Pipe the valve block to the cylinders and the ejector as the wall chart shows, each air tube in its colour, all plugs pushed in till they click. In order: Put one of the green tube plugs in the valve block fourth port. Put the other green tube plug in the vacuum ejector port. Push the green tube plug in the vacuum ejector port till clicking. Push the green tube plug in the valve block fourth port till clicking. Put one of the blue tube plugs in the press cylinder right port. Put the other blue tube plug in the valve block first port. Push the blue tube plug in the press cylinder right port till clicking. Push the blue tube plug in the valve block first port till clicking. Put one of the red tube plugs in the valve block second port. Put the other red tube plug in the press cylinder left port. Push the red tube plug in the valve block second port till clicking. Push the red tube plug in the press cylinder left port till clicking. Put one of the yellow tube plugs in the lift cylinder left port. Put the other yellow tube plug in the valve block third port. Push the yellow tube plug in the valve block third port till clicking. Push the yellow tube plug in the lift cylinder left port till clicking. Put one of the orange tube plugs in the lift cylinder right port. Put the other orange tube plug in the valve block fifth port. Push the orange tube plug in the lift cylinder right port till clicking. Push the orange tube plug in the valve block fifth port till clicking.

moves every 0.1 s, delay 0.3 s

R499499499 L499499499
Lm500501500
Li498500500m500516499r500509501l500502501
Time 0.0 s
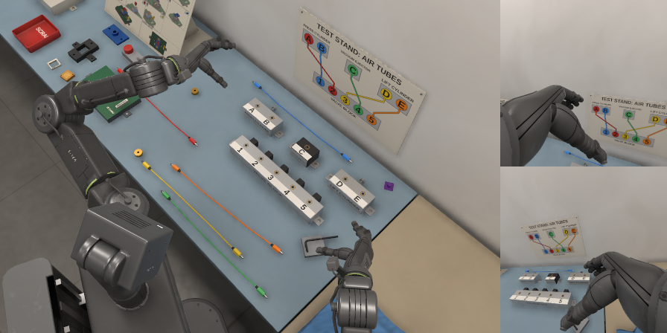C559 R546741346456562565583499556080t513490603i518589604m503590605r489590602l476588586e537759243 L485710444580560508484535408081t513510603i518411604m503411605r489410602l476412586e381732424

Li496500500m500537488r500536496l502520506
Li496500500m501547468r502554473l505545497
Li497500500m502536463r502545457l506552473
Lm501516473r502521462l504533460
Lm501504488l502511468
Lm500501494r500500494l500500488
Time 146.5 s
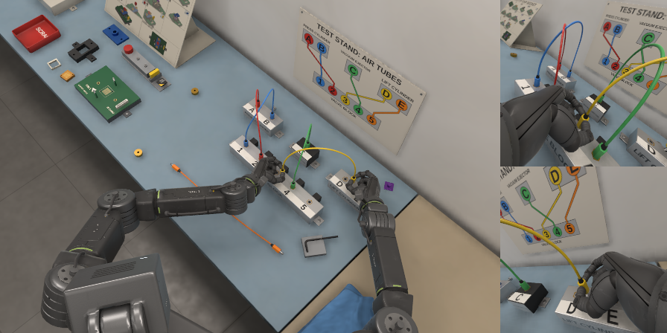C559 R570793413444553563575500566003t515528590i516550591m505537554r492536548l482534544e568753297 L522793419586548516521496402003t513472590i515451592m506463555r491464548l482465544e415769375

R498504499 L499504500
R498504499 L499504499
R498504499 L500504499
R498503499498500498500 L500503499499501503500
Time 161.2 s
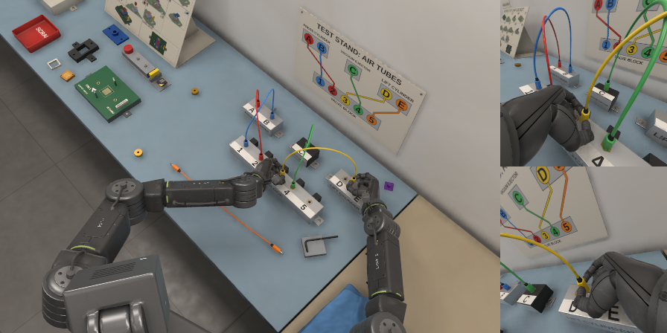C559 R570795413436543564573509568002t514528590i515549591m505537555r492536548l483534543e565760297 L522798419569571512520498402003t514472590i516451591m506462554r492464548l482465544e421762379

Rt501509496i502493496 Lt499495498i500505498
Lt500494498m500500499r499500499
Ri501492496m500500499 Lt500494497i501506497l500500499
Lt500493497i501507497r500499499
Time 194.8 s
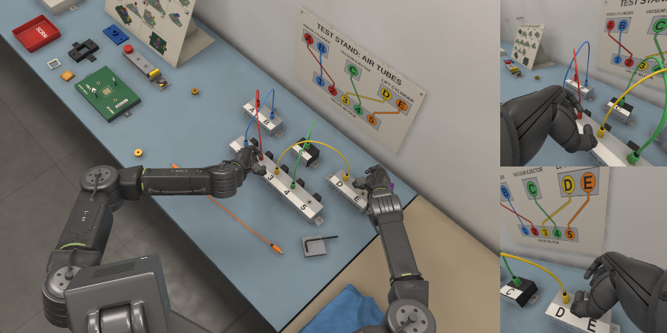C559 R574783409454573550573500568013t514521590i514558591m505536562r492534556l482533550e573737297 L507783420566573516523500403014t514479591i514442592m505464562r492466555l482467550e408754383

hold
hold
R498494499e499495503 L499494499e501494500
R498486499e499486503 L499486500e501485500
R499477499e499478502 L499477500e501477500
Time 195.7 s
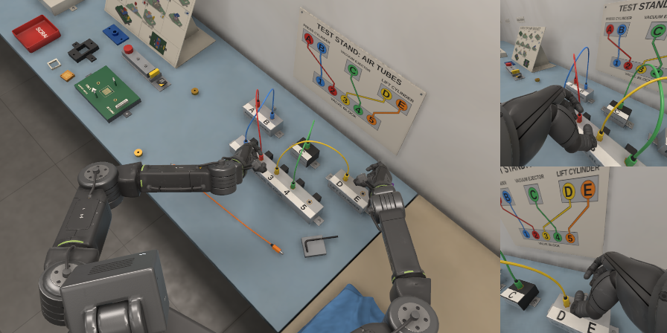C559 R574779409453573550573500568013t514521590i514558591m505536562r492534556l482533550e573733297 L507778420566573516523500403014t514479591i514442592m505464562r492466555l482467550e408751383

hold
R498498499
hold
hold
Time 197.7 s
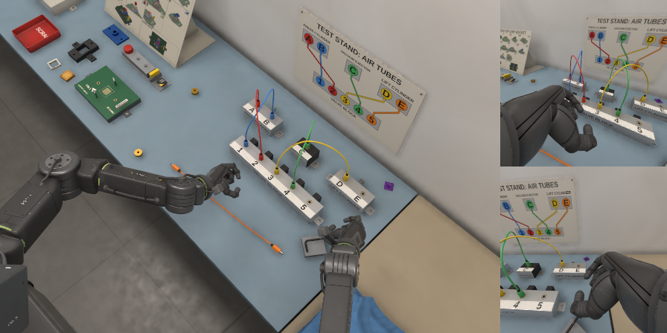C559 R551773367469573561589500546013t514521590i514558591m505536562r492534556l482533550e523726261 L490773396568573497496500400014t514479591i514442592m505464562r492466555l482467550e386744388

B494507493
hold
hold
hold
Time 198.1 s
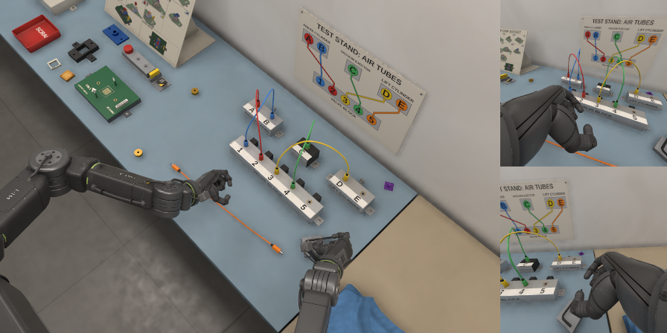C559 R544773359473573563592500540013t514521590i514558591m505536562r492534556l482533550e507727254 L485773391568573492489500401014t514479591i514442592m505464562r492466555l482467550e380744390

hold
hold
hold
hold
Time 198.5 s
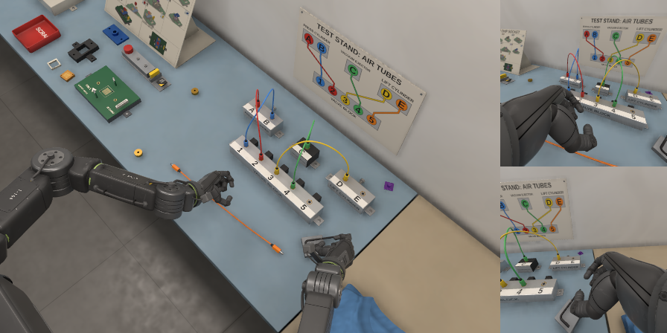C559 R546773358473573563592500540013t514521590i514558591m505536562r492534556l482533550e507726253 L486773391568573493489500401014t514479591i514442592m505464562r492466555l482467550e380744390

hold
R494502501495498497500 L493502505502502505500
R488505503490497493500 L486505512505504510500
R483508505486495489500 L480508518507506516500
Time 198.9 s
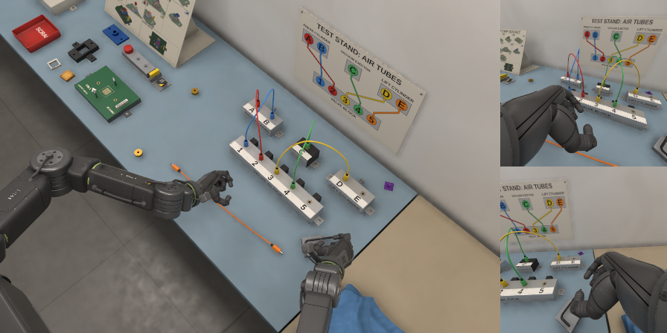C559 R545773358473573563592500540013t514521590i514558591m505536562r492534556l482533550e507726253 L486773391568573492489500401014t514479591i514442592m505464562r492466555l482467550e380744390

R481510506484494488500 L477510521508508519500
R481512506482494487500 L475511522509508520500
R481511506482494487500 L475512522509509521500
R480512506482494487500 L475512523509509521500e493485506
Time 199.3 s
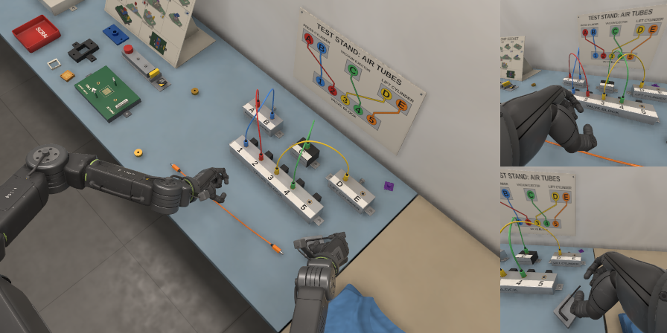C559 R542775359477581554590497543013t514521590i514558591m505536562r492534556l482533550e506725255 L482775395559581494484504401014t514479591i514442592m505464562r492466555l482467550e378742391

R480512506482494486500 L475513522509509521500
R481512506481494486500 L475512523509508521500
R481512506481493486500 L475512522510508521500
R481512506481493487500 L475512522510508521500
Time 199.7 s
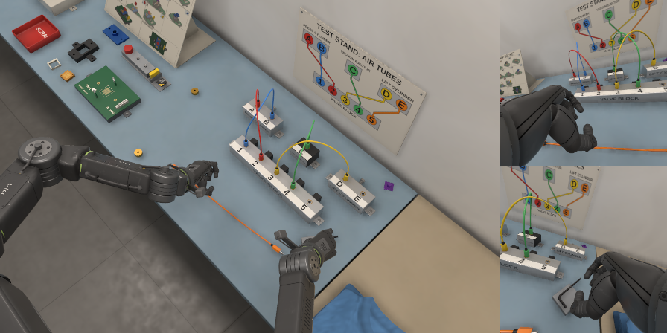C559 R537780361486593535586494550013t514521590i514558591m505536562r492534556l482533550e505723261 L473780402538593497473508404014t514479591i514442592m505464562r492466555l482467550e375738393

R481512506482494487500 L475513522509508521500
R480512506482494487500 L475513522509508521500
R480512506482494487500 L475513522509509521500
R480513505482494487500 L475514521509509521500e501494501
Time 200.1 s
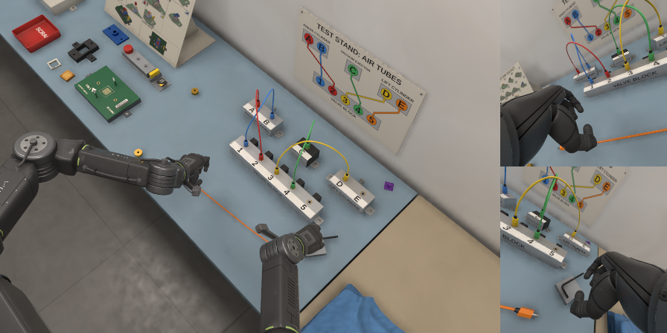C559 R531784362500599514581492558013t514521590i514558591m505536562r492534556l482533550e503721269 L464784410515599505462511408014t514479591i514442592m505464562r492466555l482467550e373734394

R480513505482494487500 L475514521509509521500e502494501
R480513506482494487500 L475514521510508521500e503494501
R480514506481494487500 L475514521510508521500
R480514506481494486500 L475514522510508521500
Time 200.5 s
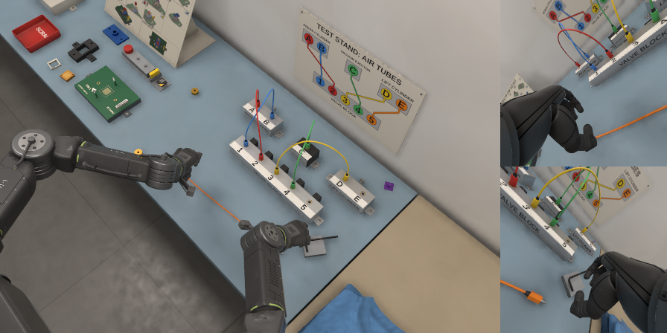C559 R525789364514599494576493565013t514521590i514558591m505536562r492534556l482533550e500721278 L456789418492599515451509414014t514479591i514442592m505464562r492466555l482467550e372733395

R481514505482494486500 L476513521509508521500
R481513504483494487500 L477513520509508519500
R483511504485494489500 L480511516508507517500
R489507502490496493500 L486508511505505512500
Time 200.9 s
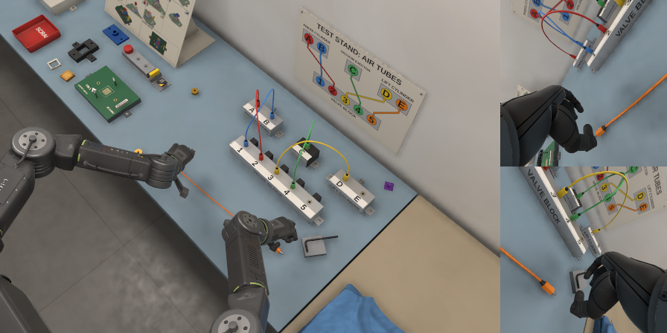C559 R520794365530592476570496571013t514521590i514558591m505536562r492534556l482533550e493722288 L447794426472592527441505419014t514479591i514442592m505464562r492466555l482467550e372731395

hold
R498501499
hold
hold
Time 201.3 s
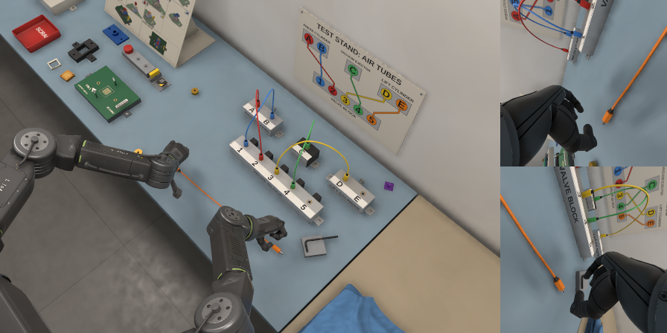C559 R515797367541584464566500575013t514521590i514558591m505536562r492534556l482533550e486725296 L440797431458583536435500424014t514479591i514442592m505464562r492466555l482467550e372732395

hold
hold
L501498498
R501500498 L501498497
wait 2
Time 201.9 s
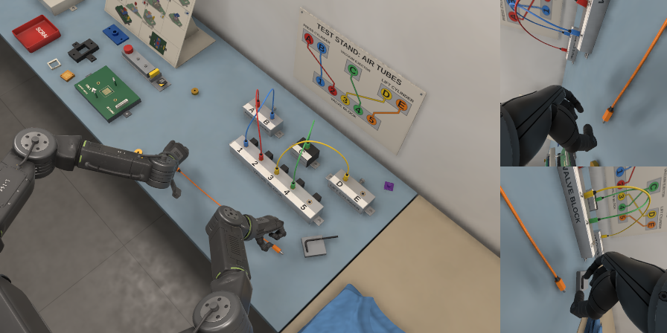C559 R515797367542583464566500576013t514521590i514558591m505536562r492534556l482533550e486725297 L440797432457583536434499425014t514479591i514442592m505464562r492466555l482467550e372732395

hold
hold
R501510498 L501510499
R502520497 L502521498
R502527497 L502527498501501500500
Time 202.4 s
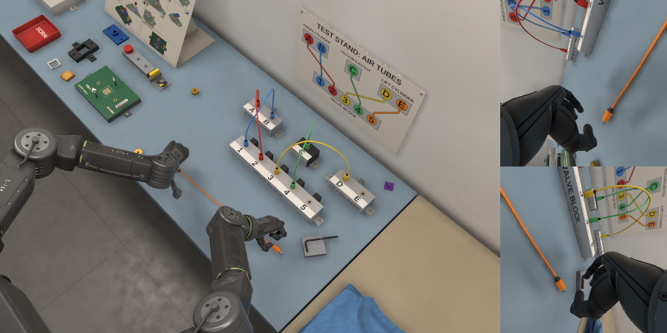C559 R515797367542583464566500576013t514521590i514558591m505536562r492534556l482533550e486725297 L440797431457583536434499425014t514479591i514442592m505464562r492466555l482467550e373732395

R502526497 L502527498
R501522497 L501522498
R500517497 L500517498
R500514498 L499513499
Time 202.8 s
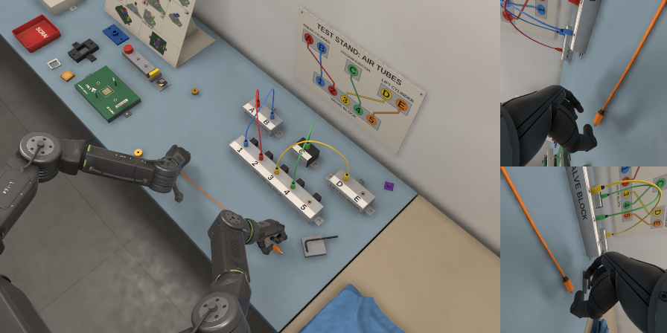C559 R516804366542583463566500575013t514521590i514558591m505536562r492534556l482533550e485729297 L441804431457583537434500425014t514479591i514442592m505464562r492466555l482467550e374735394

R500512498 L500512499e506503497
R500508498 L500509498e506503497
hold
hold
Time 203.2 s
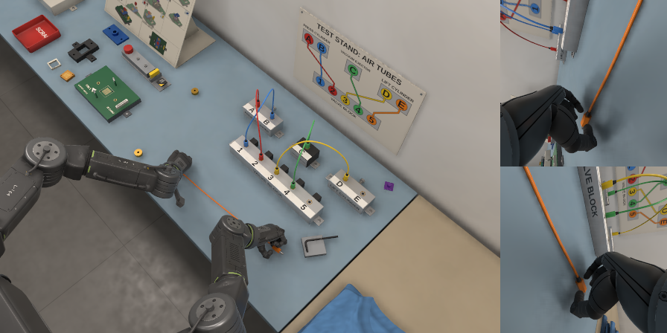C559 R516810366542583464566500575013t514521590i514558591m505536562r492534556l482533550e483733298 L441810431458583537434500425014t514479591i514442592m505464562r492466555l482467550e376738393

Rt500502501i500498501 L500502499499500500500t500498500i500503500
Rt500504501i500496501 Lt501496500i501505500
hold
Rt501503500i501495500 Lt501497500
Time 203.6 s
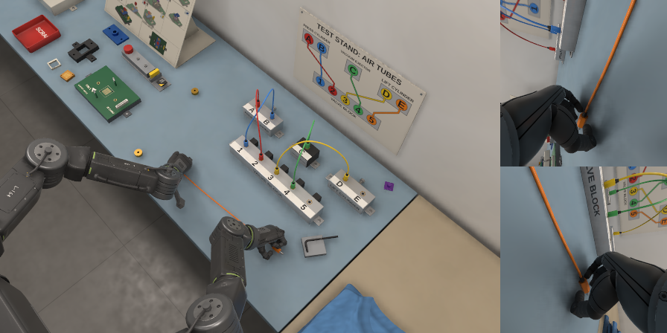C559 R516811366542583464566500575013t514521590i514558591m505536562r492534556l482533550e481735299 L441811431458583538434501425014t514479590i514442591m505464562r492466555l482467550e377738393

Rt501502500i501495500 Li501504501
R499503498499500500500t501502500 Lt500498501i500504501
Ri501496500 Li500504501
Rt500502500i500496501 Lt500498500i500505500
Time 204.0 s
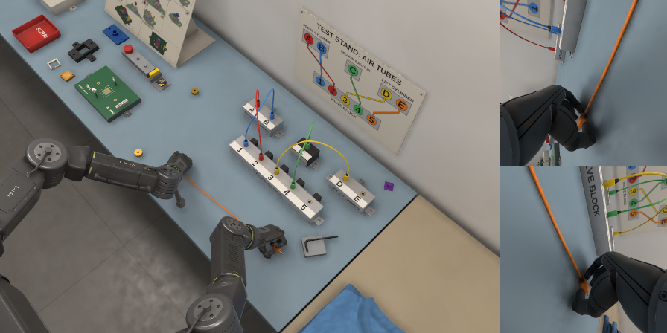C559 R516811366542583464566500575008t514525590i515555591m506536562r492534556l482533550e481735299 L441811431458583537434500425008t514475590i515445591m505464562r492466555l482467550e377738393

Rt501502500i500496501 Lt501498500
Rt501503500i500500501 Lt501498500i501505500
Rt501501499i500498499 Lt501500500i500501500
Rt501504498i501495498m500500498r500500498l501500498 Lt501500499i501502499
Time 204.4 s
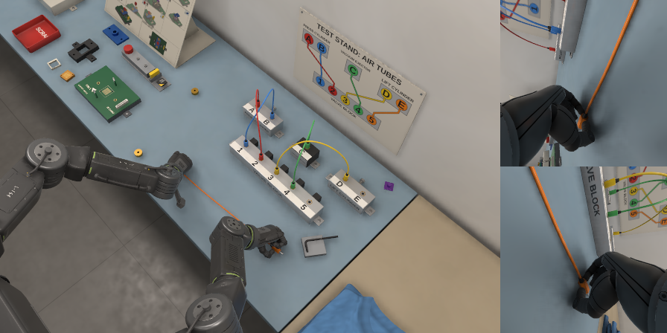C559 R516811366542583463566500575004t514527590i515551591m506536562r492534556l482533550e481735299 L442810431458583537434500425005t514473590i515448591m505464562r492466555l482467550e377738393

Rt501506497i501492497m500500497 Lt501496498i501505498m500500498r500500498l500500498
Rr500500497 Lt501494497i501508497m501500497l501500498
Rt501507498i501493498m500500497l501500498 Lr500500497
Rm500500497r500500498 Lt501493498m500500497l501499498
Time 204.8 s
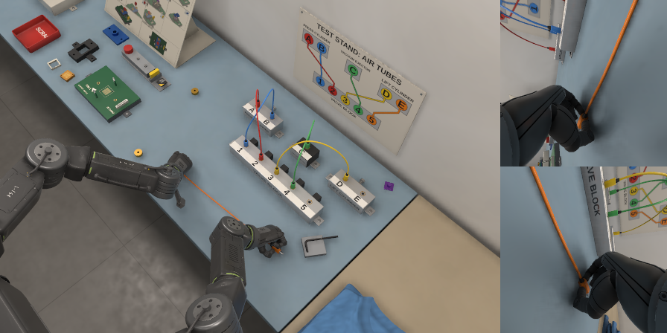C559 R516811366542583463566500575003t514528589i515550590m506536561r492534555l482533549e481735299 L441811431458583537434500425004t514473590i515449591m505464562r492466555l482467550e377738393

Rr500500498l501500498 Lm500500497r499500498
Rt502507497m500500497r500500498l500500498 Lr499500498l500500498
Li501507498m500500497r500500498l500500498
Ri502492497m500500497r500500498l500500498
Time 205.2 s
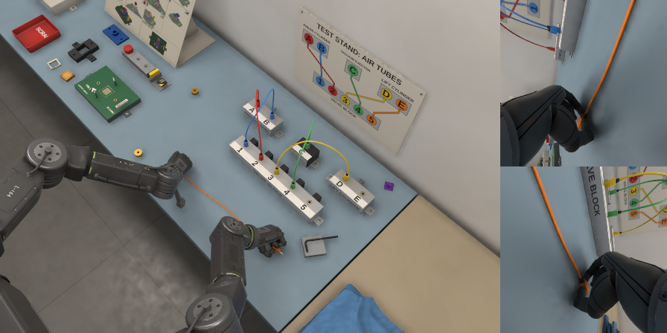C559 R516811366542583463566500575002t514528590i515550590m506536558r492534552l483533547e481735299 L441811431458583537434500425002t514472589i515450590m505464558r492466552l483467547e377738393

L499502499m500500498r500499498l500500498
R500498499502500503500 L500498498498500498500t501493497m500499498r500499498
R500491499506500507500m500501499r500501498l500501499 L501490498494500493500
R500483498510500512500 L502481497490500488500
R501475497513500515500t501506497i500494497m500501499 L503473496487500485500m500499499r500499499l500499499
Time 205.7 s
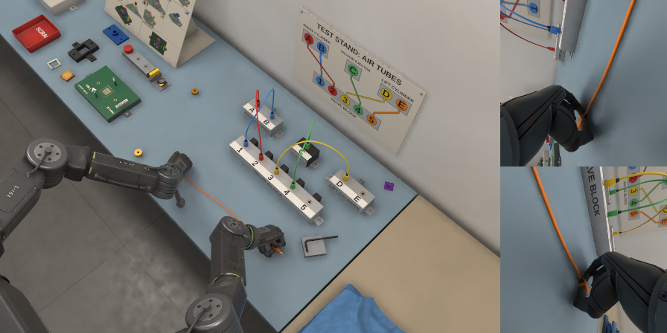C559 R516811366542583463566500575002t514528590i516550590m506536554r492533550l482533545e481735299 L441811431458583537434500425002t514471590i515450591m505464555r492466550l482466545e377738393

R501471497515500517500t500503499i499497499r499501499l500501499 L504470494485500483500t502496498i501504498
R501470497516500518500t500504498i499496498 L506470494484500483500i500504499
R502472498517500519500i500497499 L507471494484500482500t501496498m500500501
R502474499517500519500t501505498i501496498r500501500l500501500 L508472494484500482500l500500501
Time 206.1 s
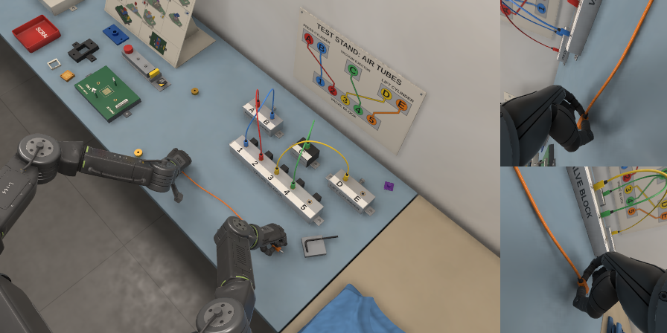C559 R516807366533590471566500575002t515528590i517549591m506537553r492534548l482534544e487730294 L442807431467590529434500425002t514472590i515451591m505462553r492465548l482466544e371736394

R503475499516500518500t501506498i501495498 L508474493484500482500i501504498r499500501e481490503
R503476500516501518500t501505498i501496498r500501499 L508475491484499482500t500496498m500501501
R503477500516502518500t500504498 L509476490485498482500
R503478501517502518500i500497499m500500501r500501500 L509476488485498482500
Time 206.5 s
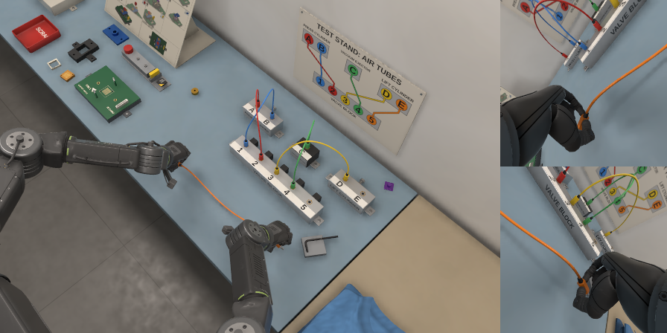C559 R516798366514598488566500575003t514528590i515549591m506538553r491535547l482535543e496725284 L445798428486598512434500425003t515472590i515450592m505462553r492465548l482466543e363732396

R504480502517503518500r500500501 L510478487485497481500
R505481502517504517500l500499501 L510480486485497481500
R506483503517505517500t501503499m500500501 L510481484485496481500
R506483504517505516500r500500501 L510482484485496482500
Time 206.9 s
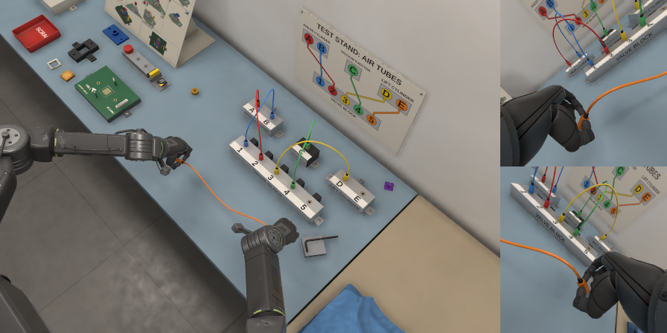C559 R516791368493600506567500574003t514528590i516549591m506538553r492536547l482535543e501723275 L449790425506600495435500424003t515472590i515450591m505463554r491465549l482466544e358730397

R506485505517506516500 L511483482486495482500
R506486505517507516500 L512485481486494482500
R506488505518507515500 L512486480486493481500
R507489505518508515500 L512487479487493481500
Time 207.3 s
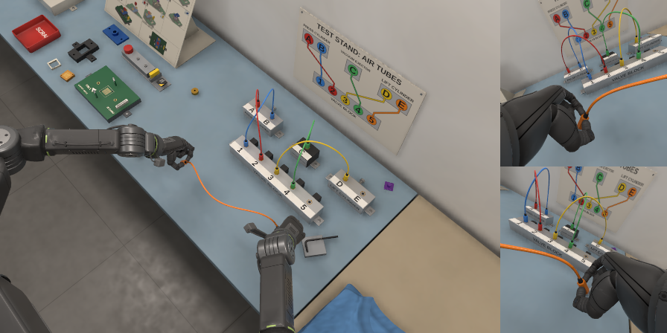C559 R518785370475594525570500571003t515527590i515549591m506538554r492536548l481534544e503725269 L453784420527594479438501421003t515472590i515451591m505463554r491465549l482466544e353731396

R507489506518509514500 L513488478488493481500e495510497
R507490506518509514500 L515490478488492481500e498512497
R506492505518509513500 L516491477488492480500e499519495
R505493505518509513500 L517492476489492480500
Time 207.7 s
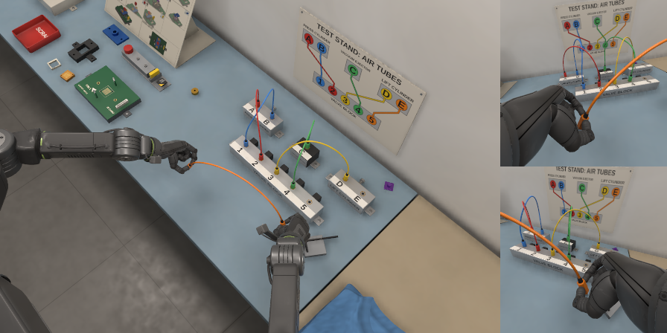C559 R519781372462582544576500565003t515527591i515549591m506538554r492536549l481534544e504729265 L458779414547582469444500417003t515472590i515451591m505463554r491465549l482466544e350733395

R506493505518510512500 L519492474490491480500
R509494505518512511500 L521492471490490481500t500496499
R515494503515513509500 L523492470492488484500
R520495501511514506500t500504498 L523493468494486488500
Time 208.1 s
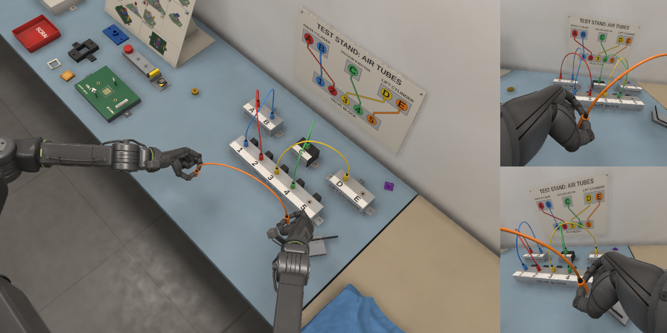C559 R522777375457565563582500557003t515527591i515549591m506538554r492536549l481534544e503734263 L464775407567565464452501412003t515472590i515451591m505463554r491465549l482466544e349738394

R520496499506513503500 L518494474497488492500t500495498i500505498
R514498498 L511495484499491496500t501494497i501506497m500499499r500499499l500500499
L504497492t500495498i501505498
R502499499501502500500 Lt500496498i500503499
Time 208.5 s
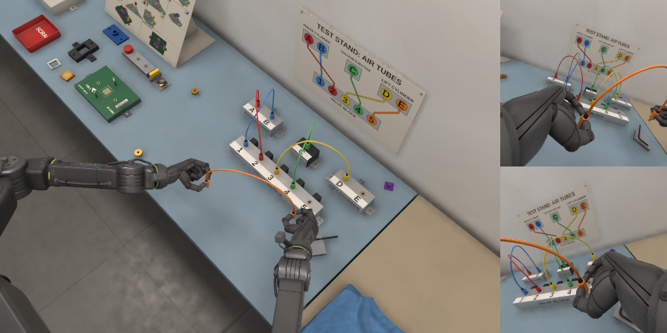C559 R526775378460548578589500546003t515527590i515549591m506538554r492536549l481534544e502741262 L472773397581549468463500407003t515472591i515451591m505463554r491465549l482466544e352752389

Lm500500501l501500500
Lr500501501l501500501
Li501503498
B502495503
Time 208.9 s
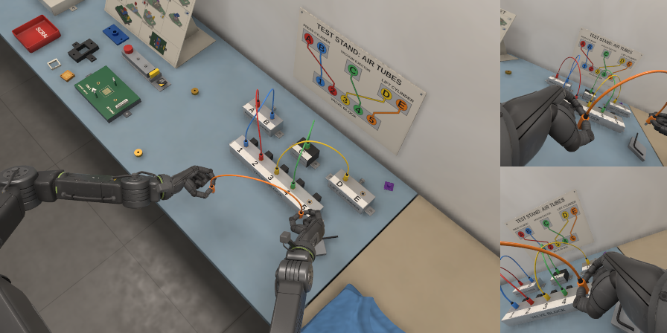C559 R530775377466546582592500539003t514527590i515549591m506538554r492536549l481534544e500745262 L475771394585546474470500404003t514472591i515451591m505462553r491464548l481466543e355757386

B507487508
B512478514
B516469520
B520461525
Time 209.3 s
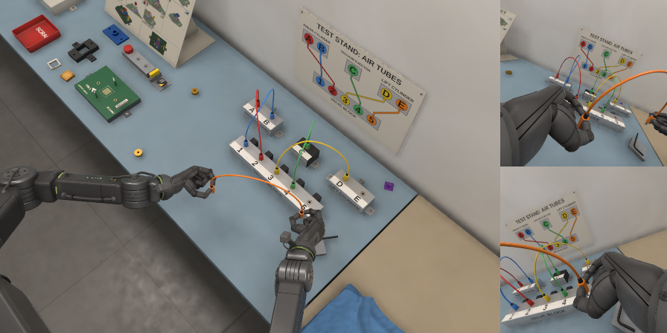C559 R530774378466545582592500539003t514527590i515549591m506538554r492536549l481534544e500746262 L474771394585546474471500404003t514472590i515451591m505462554r491465549l482466544e356758386

B523454529
B526449532
B529445535
B531442537
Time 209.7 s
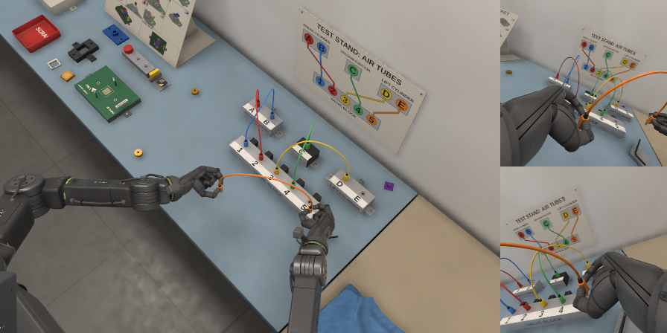C559 R538775381461545580590500544003t514527590i515549591m506538554r492536549l481534544e514745264 L481772394586546479476500403003t514472590i516451591m505462554r491465549l482466544e363758379

B531441538
B531441537
Rt500503499 B531443536
B529445535
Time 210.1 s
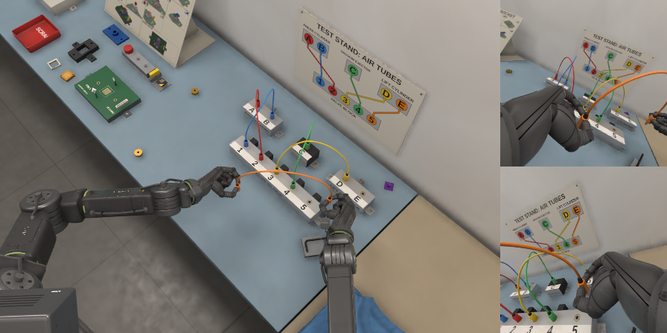C559 R551774388453545576585500553003t514527590i515549591m506538554r492536549l481534544e540745269 L493771395588546488487500401003t514472590i516451591m505462554r491465549l482466544e377758368

B526450533
B523455529
B520462524
B516469519
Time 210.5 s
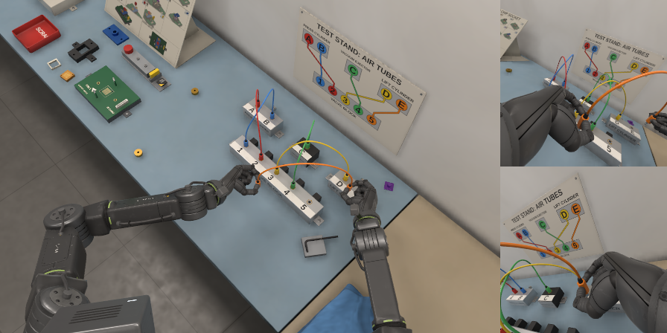C559 R564775398445545570578500562003t514527590i515549591m506538554r492536549l481534544e566745278 L506772398589546498498500400003t514472590i516451591m505462554r491465549l482466544e393758358

B512478514
B507487509
hold
hold
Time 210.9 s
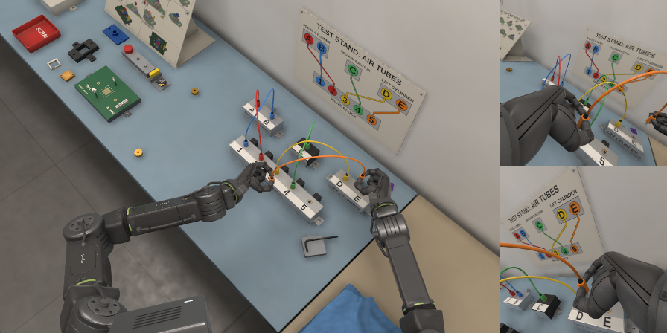C559 R572775405439545565573500568003t514527591i515549591m506538554r492536549l481534544e583746286 L514772400589546505505500400003t514472590i516451591m505462554r491465549l482466544e404758352

hold
Rt500504498i501496498
hold
hold
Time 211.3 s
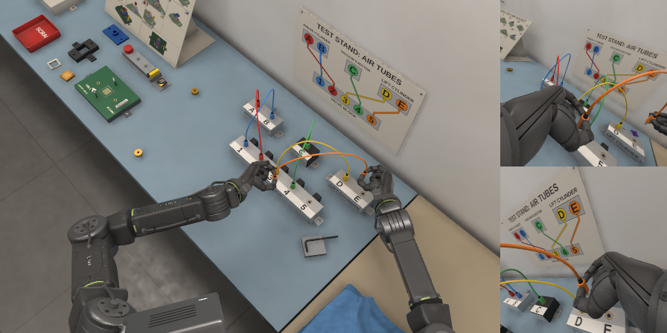C559 R573774406438545564572500569003t514527591i515549591m506538554r492536549l481534544e586746287 L515771401589546506507500400003t514472590i516451591m505462554r491465549l482466544e406758351

hold
hold
hold
hold
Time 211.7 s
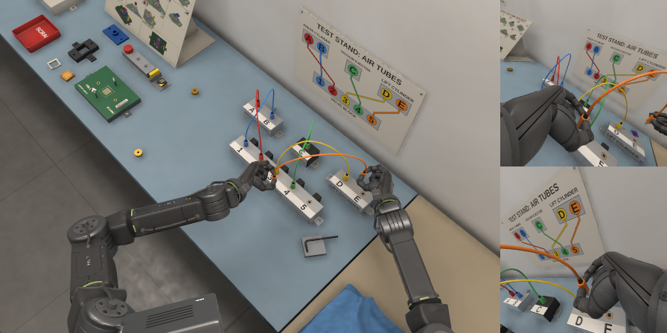C559 R573775407438545564572500569003t514527590i516549591m506538554r492536549l481534544e586745288 L515772401589546506507500400003t514472590i516451591m505462554r491465549l482466544e407758351

R502508498499500500500 L502506499
R504517498498500500500 L504514499
R506524497497501500500 L506522499500501500500
R506527497497501500500 L507528499
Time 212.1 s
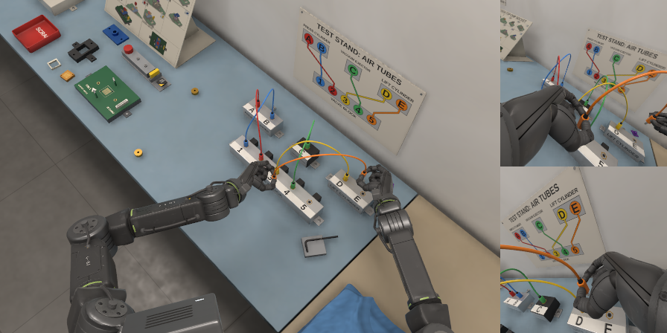C559 R573775406438545564572500569003t514527590i516549591m506538554r492536549l481534544e586745287 L515771401589546506507500400003t514472590i516451591m505462554r491465549l482466544e407758351

R506529497497501499500 L508530499
R506528497497501499500 L508530499500501500500
R506529497497501499500 L506528499
R505527497497500500500e492479521 L506523499
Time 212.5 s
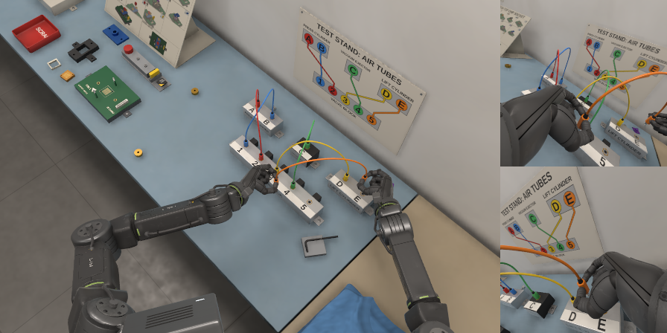C559 R575781406439547563573502569003t514527590i516549591m506538554r492536549l481534544e585746289 L517778401589546506506500400003t514472590i516451591m505462554r491465549l482466544e409761350

R505518498498500499500e494477519 L503515499
Rt501505498i501495498e496482513
R503501497t501506498m500500499r500500499
Rt500504499i500496499
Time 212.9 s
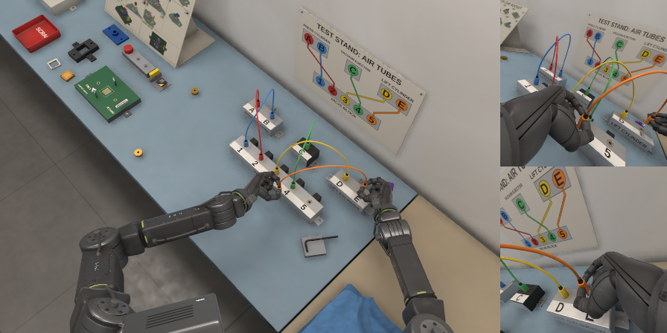C559 R576791406439549562573504568003t514527590i516549591m506538554r492536549l481534544e583744292 L519787401589546505505500400003t514472590i516451591m505462554r491465549l482466544e412766347

Ri500496498m500499500
Rm500500501 Lt502496498i500503499
R498500498499501500500t501504498r500500501
R497501498496501501500e498490507
